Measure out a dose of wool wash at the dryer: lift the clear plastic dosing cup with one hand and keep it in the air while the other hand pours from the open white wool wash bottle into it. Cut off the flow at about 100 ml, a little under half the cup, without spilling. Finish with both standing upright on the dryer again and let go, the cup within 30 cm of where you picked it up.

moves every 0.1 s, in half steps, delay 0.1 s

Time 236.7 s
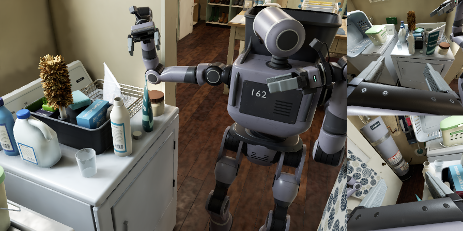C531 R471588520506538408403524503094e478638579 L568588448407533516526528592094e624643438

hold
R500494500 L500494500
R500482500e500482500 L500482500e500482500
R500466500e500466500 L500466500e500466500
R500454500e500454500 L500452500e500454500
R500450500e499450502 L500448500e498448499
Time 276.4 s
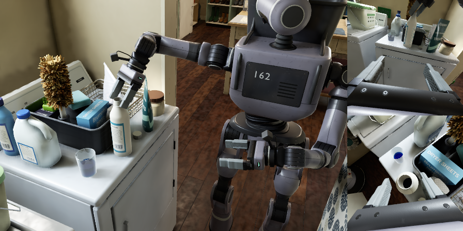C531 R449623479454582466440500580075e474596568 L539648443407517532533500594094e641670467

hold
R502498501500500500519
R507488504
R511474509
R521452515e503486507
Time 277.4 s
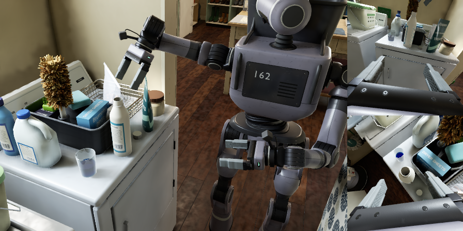C531 R457605486454582465440500580094e475593569 L539648443407517532533500594094e641670467

R507488504
R502496501
hold
hold
hold
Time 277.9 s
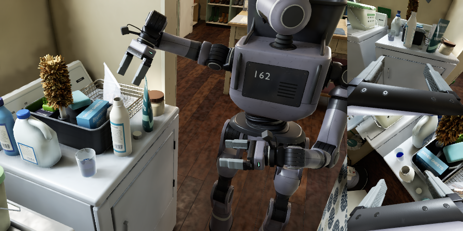C531 R458603486454582466440500580094e475591568 L539648443407517532533500594094e641670467

hold
hold
hold
hold
hold
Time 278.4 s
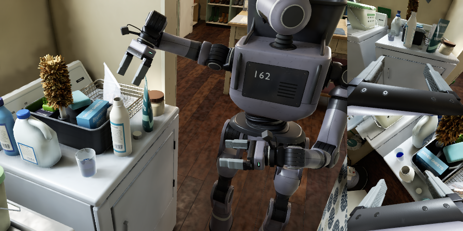C531 R458603486454582466440500580094e475591568 L539648443407517532533500594094e641670467

hold
hold
hold
hold
hold
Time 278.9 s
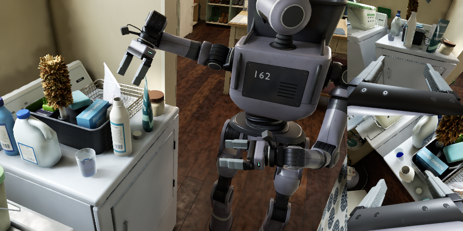C531 R458603486454582466440500580094e475591568 L539648443407517532533500594094e641670467

hold
hold
hold
hold
hold
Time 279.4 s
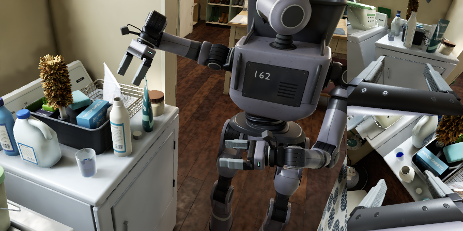C531 R458603486454582466440500580094e475591568 L539648443407517532533500594094e641670467

done
